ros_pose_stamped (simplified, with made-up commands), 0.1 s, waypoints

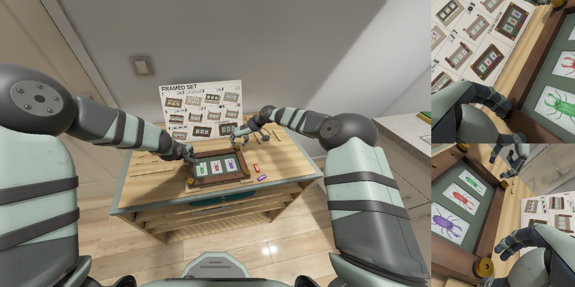R 608 -112 936, -1 -1 -100, 18 98 -1, 33, tips 12 16 105, 20 62 105, 6 62 105, -8 34 56. L 517 118 933, 0 0 -100, -99 14 0, 33, tips 13 -17 104, 20 -62 105, 5 -62 105, -8 -34 55. Base. Head 0 47. Camera 136 0 1450, 68 0 -74, 0 -100 0
right_pose: {position: {x: 0.6078, y: -0.1120, z: 0.9357}, orientation: {x: -0.089, y: -0.996, z: 0.003, w: 0.003}}
right_gripper: {position: 0.0334}
right_thumb: {thumb_x: 0.0121, thumb_y: 0.0160, thumb_z: 0.1047}
right_index: {index_x: 0.0203, index_y: 0.0621, index_z: 0.1050}
right_middle: {middle_x: 0.0057, middle_y: 0.0618, middle_z: 0.1054}
right_ring: {ring_x: -0.0083, ring_y: 0.0340, ring_z: 0.0555}
left_pose: {position: {x: 0.5167, y: 0.1183, z: 0.9329}, orientation: {x: 0.656, y: -0.755, z: -0.001, w: 0.001}}
left_gripper: {position: 0.0331}
left_thumb: {thumb_x: 0.0126, thumb_y: -0.0166, thumb_z: 0.1044}
left_index: {index_x: 0.0198, index_y: -0.0624, index_z: 0.1052}
left_middle: {middle_x: 0.0052, middle_y: -0.0620, middle_z: 0.1051}
left_ring: {ring_x: -0.0082, ring_y: -0.0340, ring_z: 0.0553}
base: {forward: 0.0000, left: 0.0000, turn_left: 0.000}
head: {pan: 0.000, tilt: 0.822}

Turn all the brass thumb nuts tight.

right_pose: {position: {x: 0.6075, y: -0.1125, z: 0.9370}, orientation: {x: -0.097, y: -0.995, z: 0.001, w: 0.002}}
right_gripper: {position: 0.0344}
right_thumb: {thumb_x: 0.0117, thumb_y: 0.0153, thumb_z: 0.1044}
right_index: {index_x: 0.0203, index_y: 0.0619, index_z: 0.1049}
right_middle: {middle_x: 0.0058, middle_y: 0.0623, middle_z: 0.1054}
right_ring: {ring_x: -0.0083, ring_y: 0.0340, ring_z: 0.0550}
left_pose: {position: {x: 0.5430, y: 0.1215, z: 0.9326}, orientation: {x: 0.841, y: -0.541, z: -0.001, w: 0.000}}
left_gripper: {position: 0.0334}
left_thumb: {thumb_x: 0.0124, thumb_y: -0.0165, thumb_z: 0.1044}
left_index: {index_x: 0.0198, index_y: -0.0631, index_z: 0.1058}
left_middle: {middle_x: 0.0051, middle_y: -0.0620, middle_z: 0.1051}
left_ring: {ring_x: -0.0082, ring_y: -0.0342, ring_z: 0.0556}
base: {forward: 0.0000, left: 0.0000, turn_left: 0.001}
head: {pan: 0.000, tilt: 0.826}
